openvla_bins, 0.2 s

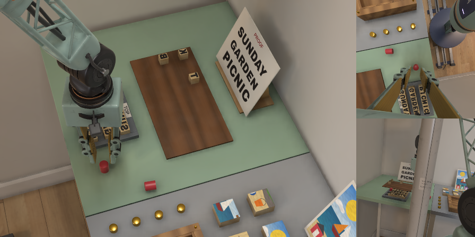R -181 82 1422, -1 58 81, -100 -1 0, 35. Camera 1274, 1 -58 -81

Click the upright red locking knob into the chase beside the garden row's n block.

128 133 134 128 128 128 50
